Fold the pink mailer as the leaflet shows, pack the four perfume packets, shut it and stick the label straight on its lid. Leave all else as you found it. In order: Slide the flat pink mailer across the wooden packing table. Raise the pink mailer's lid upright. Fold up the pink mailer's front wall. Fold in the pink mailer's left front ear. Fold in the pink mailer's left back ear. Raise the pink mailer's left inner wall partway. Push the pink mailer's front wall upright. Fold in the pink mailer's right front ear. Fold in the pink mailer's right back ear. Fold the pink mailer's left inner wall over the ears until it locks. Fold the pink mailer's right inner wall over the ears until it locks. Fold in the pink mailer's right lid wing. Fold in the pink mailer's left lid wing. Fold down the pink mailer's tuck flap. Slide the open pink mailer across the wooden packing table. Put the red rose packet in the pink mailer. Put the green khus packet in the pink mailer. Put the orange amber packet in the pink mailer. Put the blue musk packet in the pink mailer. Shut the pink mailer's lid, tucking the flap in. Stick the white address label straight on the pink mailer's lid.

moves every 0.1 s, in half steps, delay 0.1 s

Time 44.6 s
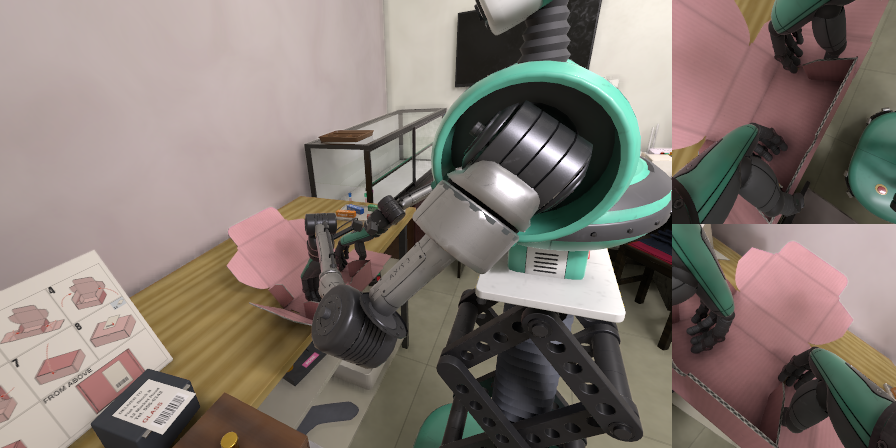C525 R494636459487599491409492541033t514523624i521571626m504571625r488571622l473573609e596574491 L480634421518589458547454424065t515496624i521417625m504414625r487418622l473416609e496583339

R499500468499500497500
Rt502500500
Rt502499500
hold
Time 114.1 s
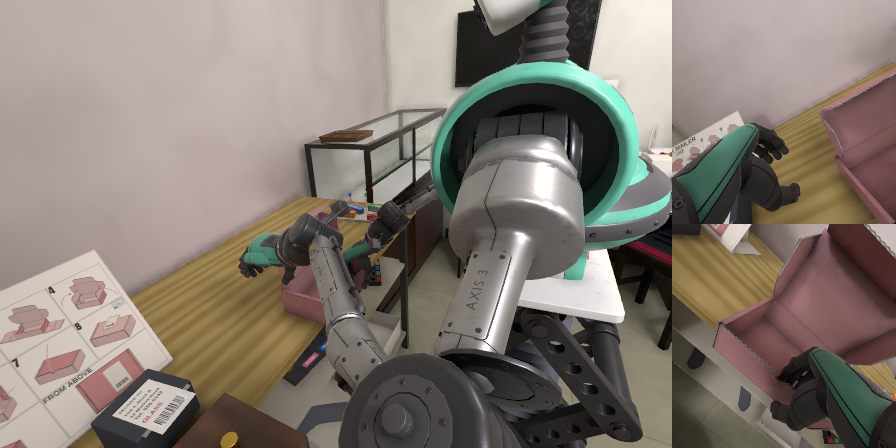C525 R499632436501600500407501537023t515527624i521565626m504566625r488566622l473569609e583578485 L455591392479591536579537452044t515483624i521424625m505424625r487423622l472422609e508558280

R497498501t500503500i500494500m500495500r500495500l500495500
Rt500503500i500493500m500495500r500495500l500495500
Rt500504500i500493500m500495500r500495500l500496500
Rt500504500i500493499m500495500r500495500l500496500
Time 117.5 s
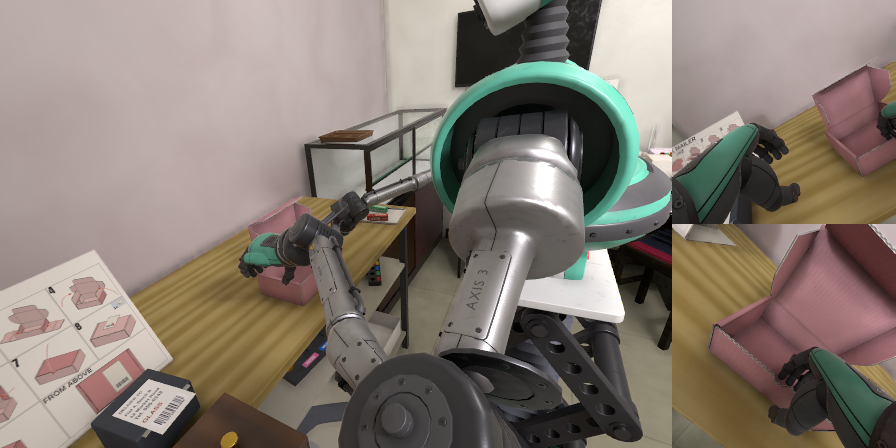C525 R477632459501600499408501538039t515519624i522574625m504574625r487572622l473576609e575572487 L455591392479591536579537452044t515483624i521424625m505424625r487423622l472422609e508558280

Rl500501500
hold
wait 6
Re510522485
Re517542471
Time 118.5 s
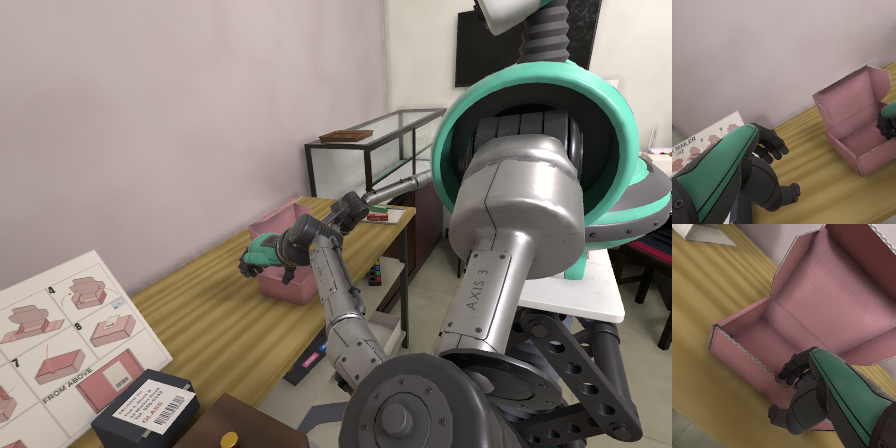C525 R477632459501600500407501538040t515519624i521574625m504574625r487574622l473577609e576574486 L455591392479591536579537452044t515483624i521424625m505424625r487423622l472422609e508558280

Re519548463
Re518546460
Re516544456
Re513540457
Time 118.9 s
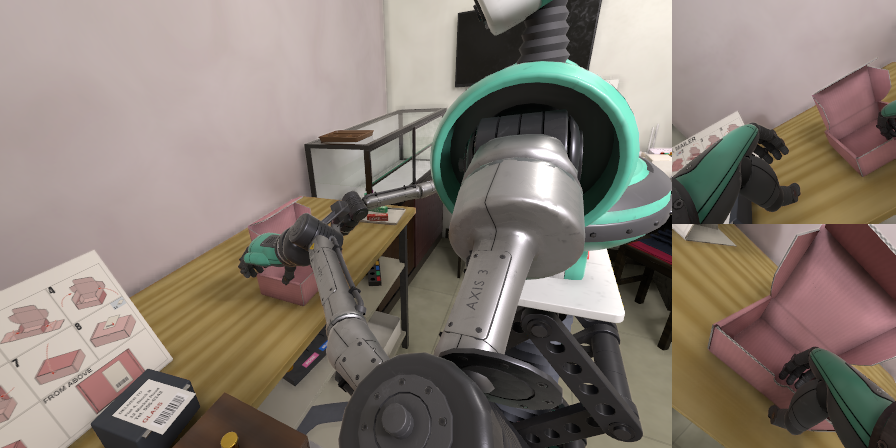C525 R477632459501600499407501538040t515519624i521574625m504574625r487574622l473577609e580584478 L455591392479591536579537452044t515483624i521424625m505424625r487423622l472422609e508558280

R502500501
hold
hold
hold
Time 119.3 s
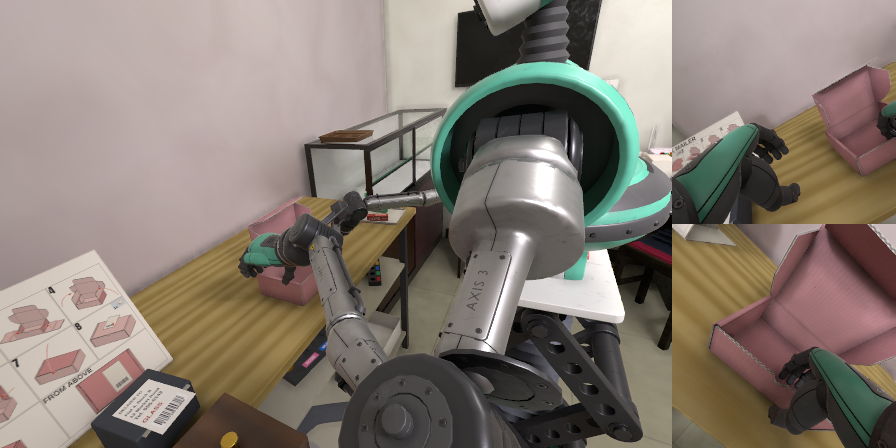C525 R477632459501600499407501538040t515519624i521574625m504574625r487574622l473577609e581587475 L455591392479591536579537452044t515483624i521424625m505424625r487423622l472422609e508558280

Re501508489
Re506524467
Re508536446
Re507538434
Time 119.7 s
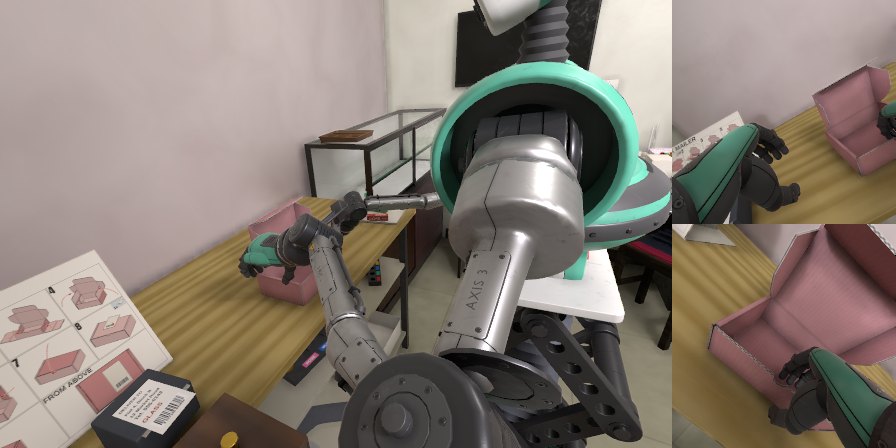C525 R477632459501600499407501538040t515519624i521574625m504574625r487574622l473577609e582591469 L455591392479591536579537452044t515483624i521424625m505424625r487423622l472422609e508558280

R500500500e505536428
Re500532426
Re498526425
Re498514447
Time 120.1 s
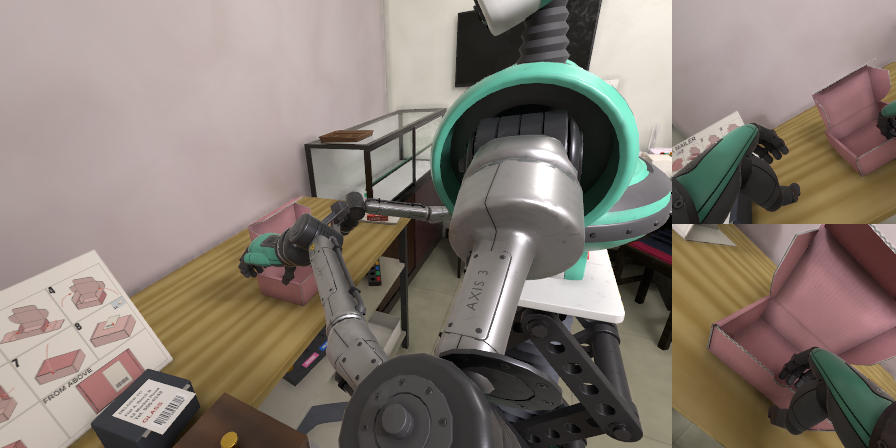C525 R477632459501600499407501538040t515519624i521574625m504574625r487574622l473577609e583598453 L455591392479591536579537452044t515483624i521424625m505424625r487423622l472422609e508558280

hold
R502500501
hold
R500500500
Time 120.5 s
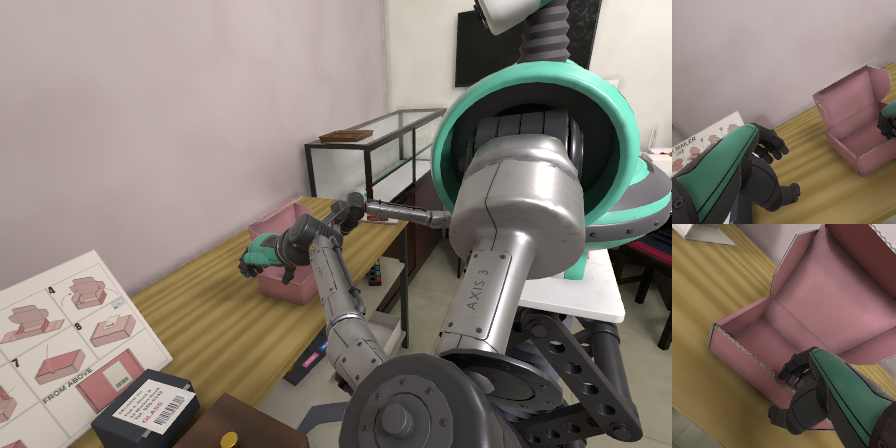C525 R477632459501600500407501538040t515519624i521574625m504574625r487574622l473577609e583598450 L455591392479591536579537452044t515483624i521424625m505424625r487423622l472422609e508558280

R501492498 L503504499498504499500t500501500i500499500m499499500r500499500l500499500
R506454496e499492533 L517530502489520499500
R519416498e502484553 L534558508479538498500m500499500
R545418517501500503500e529490549 L550564521472548497500
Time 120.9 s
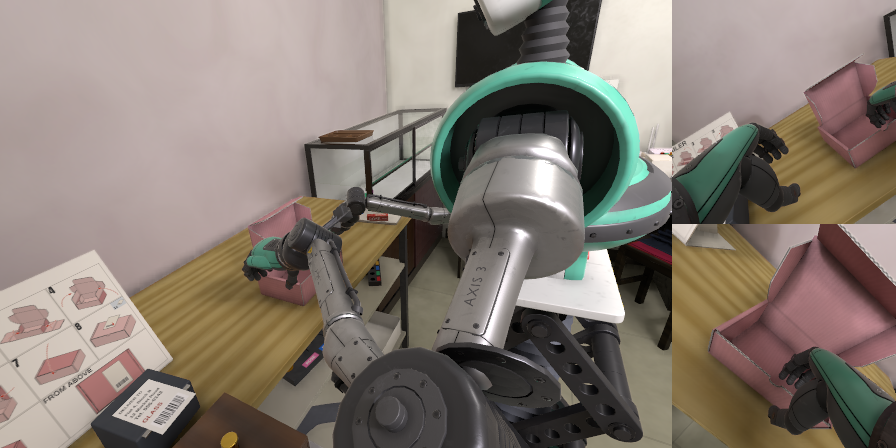C525 R479623459501600500407501538040t515519624i521574625m504574625r487574622l473577609e583597456 L459598393485594531572532438046t515483624i521423625m504423625r487422622l472421609e507555280

R570440538502500505500 L561554531475550496500
R588466552502498505500 L573548524479550498500
R593480559502498505500 L582544506479550501500
R597492561 L585542478483546503500
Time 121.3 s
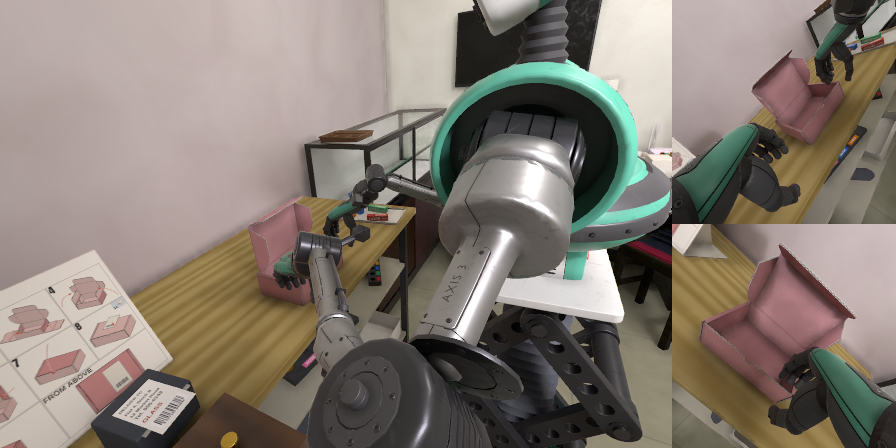C525 R495614469496600501407496537040t515519624i521574625m504574625r487574622l473577609e600596463 L474609397495598518544518412046t515483624i521423625m504423625r487422622l472421609e503557284

R597498561 L576534460489540503500
R595502560 L548520468495524502500
R593504559 L518508487
R597504556502500501500
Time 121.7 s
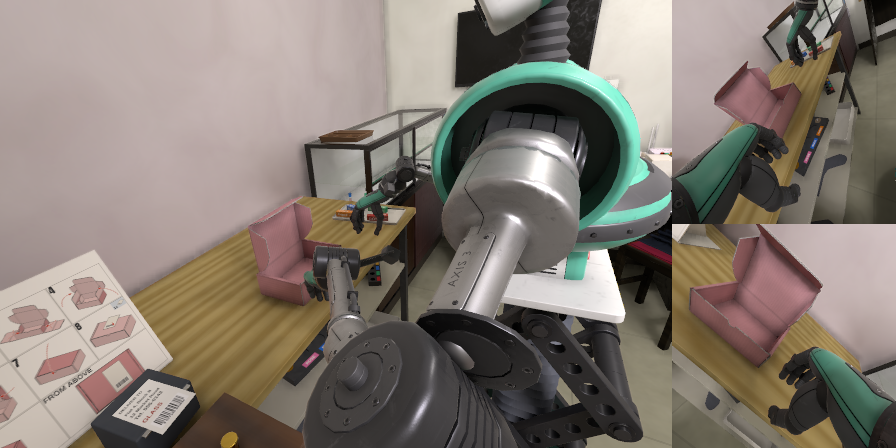C525 R516614481495600501407495537040t515519624i521574625m504574625r487574622l473577609e622590468 L485614391496599513527514405046t515484624i521423625m504423625r487422622l472421609e504550280

R599502553503500504500
R603500548503500504500
R597498543504500505500
R561498525
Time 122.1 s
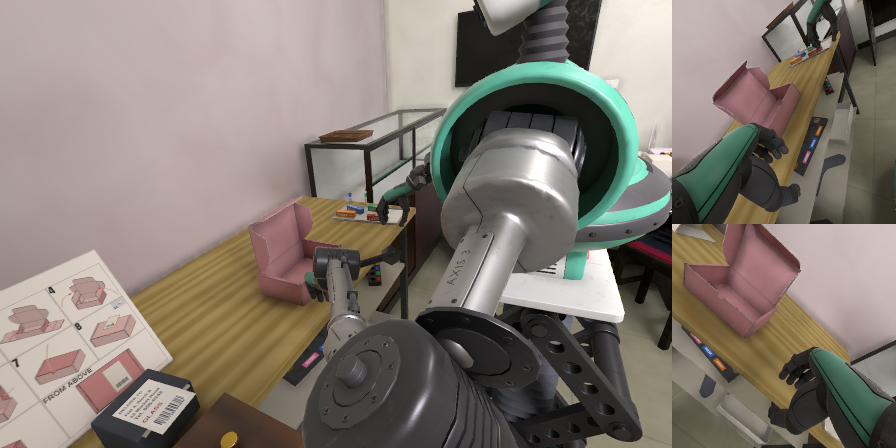C525 R536614492492600503407491536040t515519624i521574625m504574625r487574622l473577609e645579463 L485614391496599513527514405046t515484624i521423625m504423625r487422622l472421609e504550280

R522500509
hold
hold
hold
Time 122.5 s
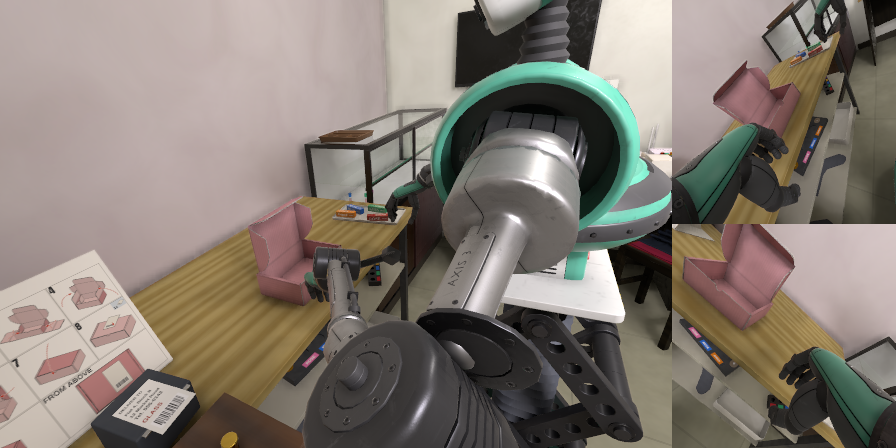C525 R539614493491600504407491536040t515519624i521574625m504574625r487574622l473577609e647577461 L485614391496599513527514405046t515484624i521423625m504423625r487422622l472421609e504550280

hold
B500498500
B502493499
B505486497
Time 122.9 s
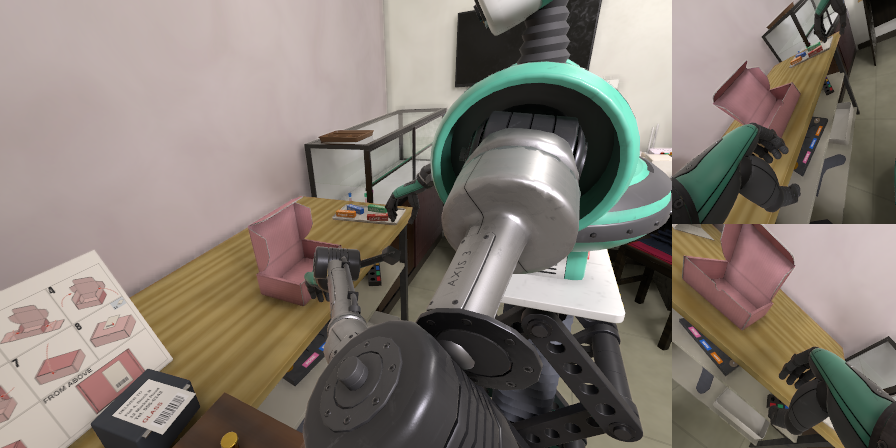C525 R539614494492600504407491536040t515519624i521574625m504574625r487574622l473577609e647577462 L485614392496599513527514405046t515484624i521423625m504423625r487422622l472421609e504550281

B507478495
B509470494
B512463493
B514457492
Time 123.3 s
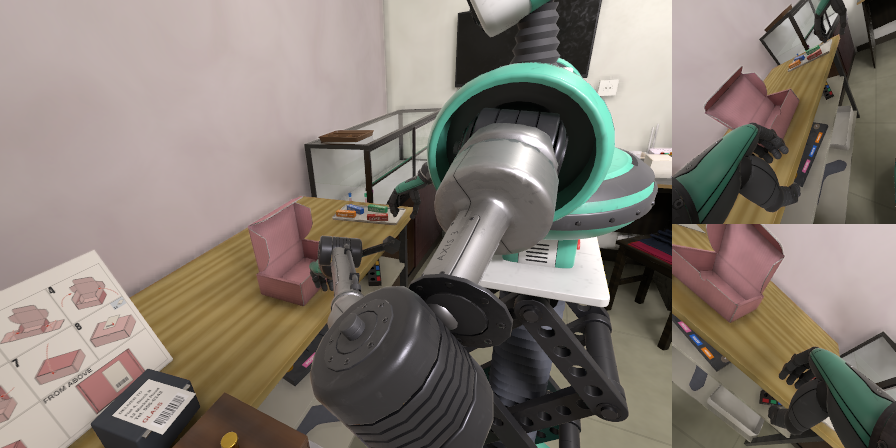C525 R544614507492600504408491538040t515519624i521574625m504574625r487574622l473577609e651577474 L488614406497599513525514404046t515484624i521423625m504423625r487422622l472421609e505550295

B515452491
B517447490
B518442489
B519438488
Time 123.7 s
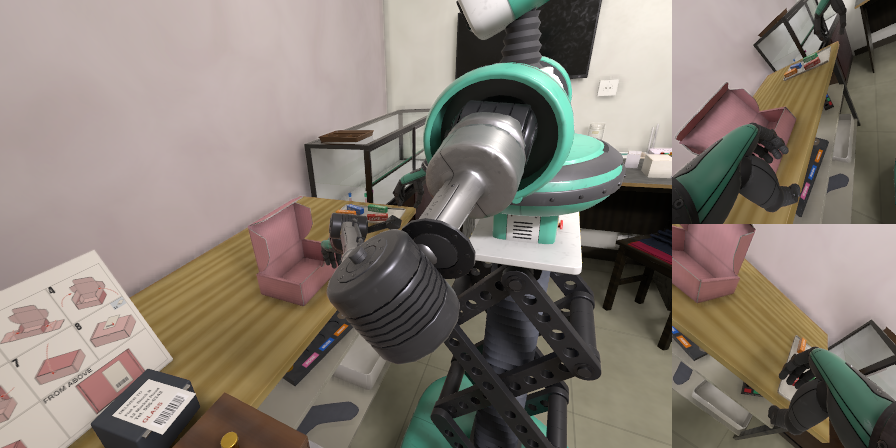C525 R552614531492600504409491540040t515519624i521574625m504574625r487574622l473577609e659577494 L493614432497599514522514404046t515484624i521423625m504423625r487422622l472421609e507550320

B520435488
B521432487
B521431487
B522431487
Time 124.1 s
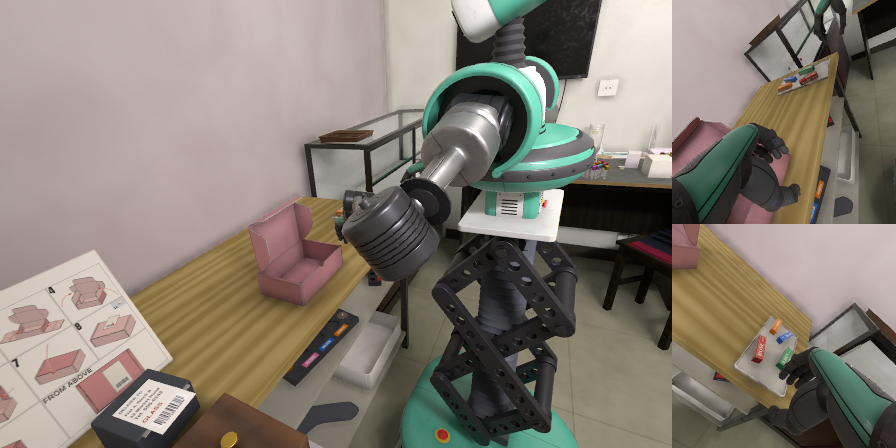C525 R565614562492600505411491544040t515519624i521574625m504574625r487574622l473577609e670577521 L502614465498599513519514403046t515484624i521423625m504423625r487422622l472421609e512550352

B522432487
B521433487
B520435487
B519437488
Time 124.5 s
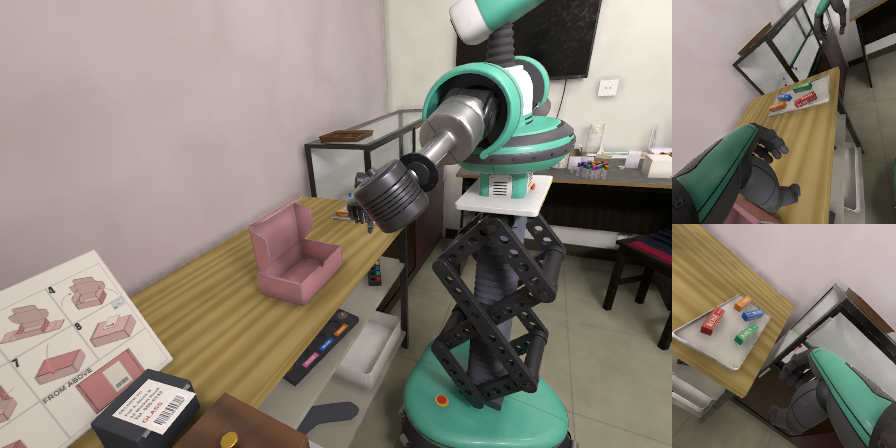C525 R578614592492600505412491547040t515519624i521574625m504574625r487574622l473577609e681577546 L512614497498599513515513402046t515484624i521423625m504423625r487422622l472421609e517550384

B518441489
B517446490
B516452491
B514457492
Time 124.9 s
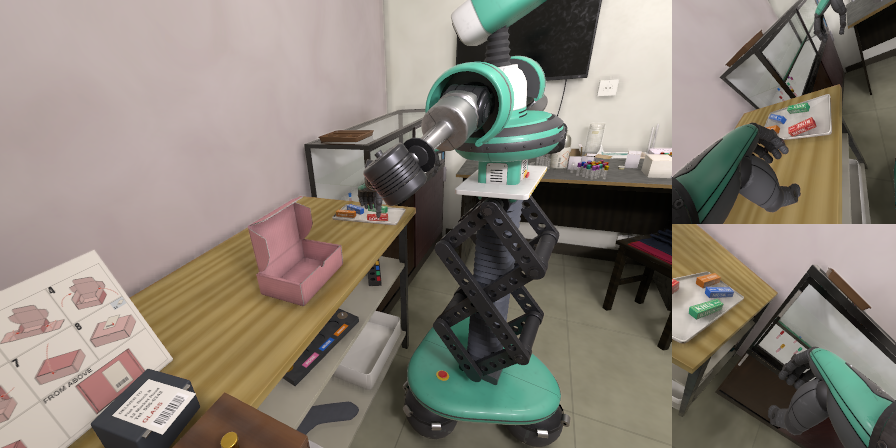C525 R590614616492600505414491550040t515519624i521574625m504574625r487574622l473577609e692577567 L521614524498599513512513402046t515484624i521423625m504423625r487422622l472421609e522550410

B511464493
B509470494
B507478496
B505485497
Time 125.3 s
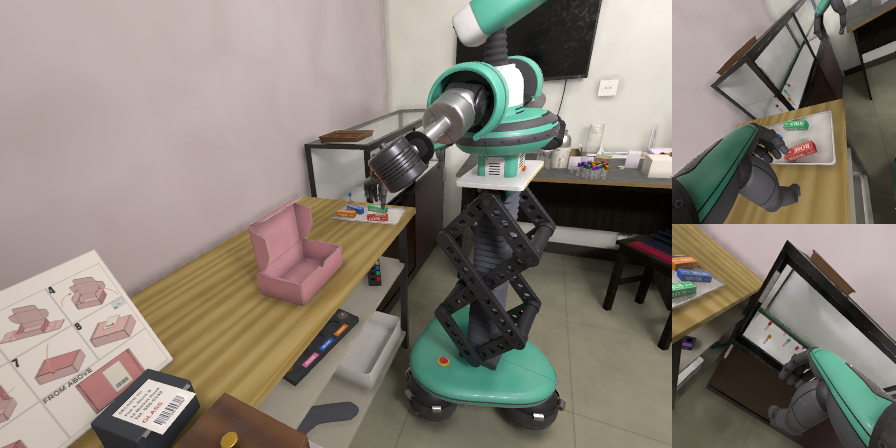C525 R597614629492600505415491551040t515519624i521574625m504574625r487574622l473577609e698577579 L526614538499599513510513401046t515484624i521423625m504423625r487422622l472421609e526550425

B502493498
hold
hold
hold
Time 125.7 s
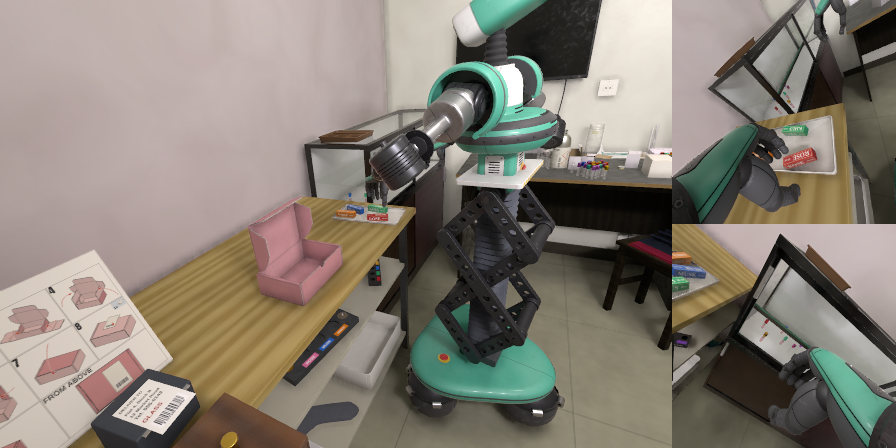C525 R598614631492600505415491552040t515519624i521574625m504574625r487574622l473577609e699577580 L527614540499599514510514401046t515484624i521423625m504423625r487422622l472421609e526550427

hold
hold
L494516533493514501500
L489534562484526501500
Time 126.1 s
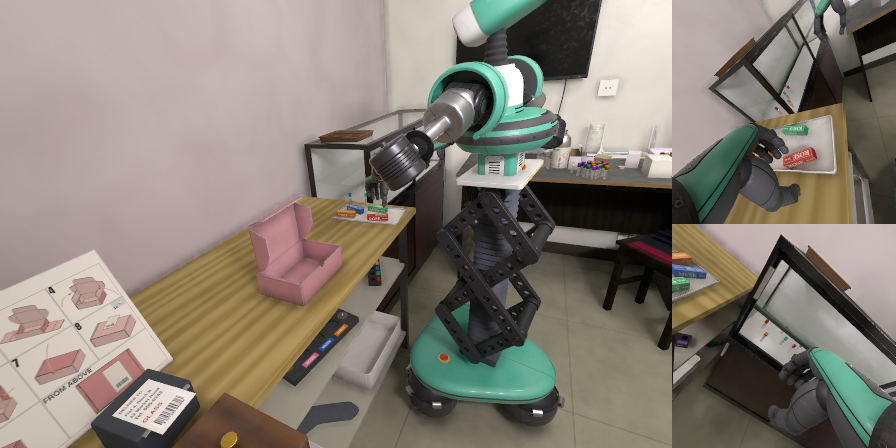C525 R598614631492600505415491552040t515519624i521574625m504574625r487574622l473577609e699577580 L526616542499599512506512401046t515484624i521423625m504423625r487422622l472421609e526554429

L489540578482534500500
L491536574484532501500
L496520547490520502500
hold
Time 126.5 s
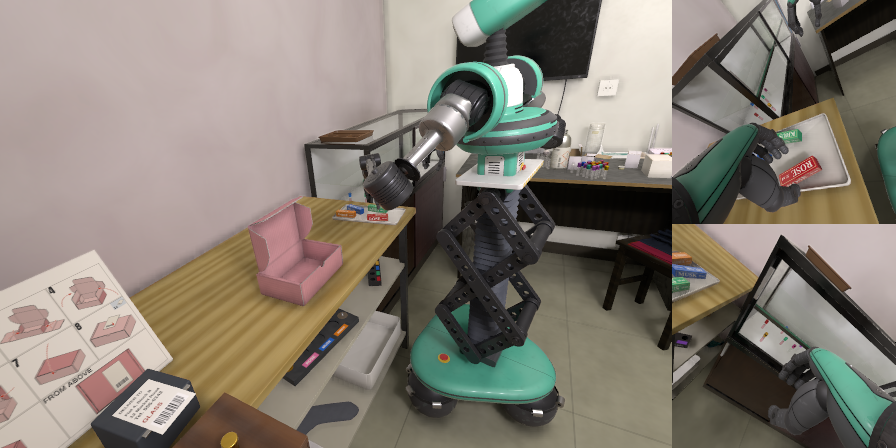C525 R598614631493600505415491552040t515519624i521574625m504574625r487574622l473577609e699577580 L525623556500600500486500401046t515484624i521423625m504423625r487422622l472421609e523570448

hold
L500500496500500500500
hold
hold
